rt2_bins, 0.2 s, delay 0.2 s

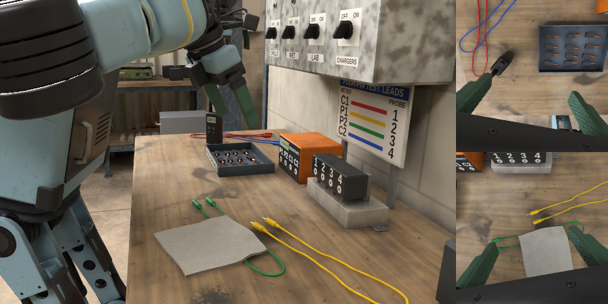R 399 -195 236, 37 20 -91, 48 -88 0, 102. L 357 392 280, 0 0 -100, 0 -100 0, 110. Base. Camera 405 -869 363, -3 96 -28, 100 3 0

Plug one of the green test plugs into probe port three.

0 137 167 112 128 128 121 162 128 128 128 128 128 128 0 128 128 128
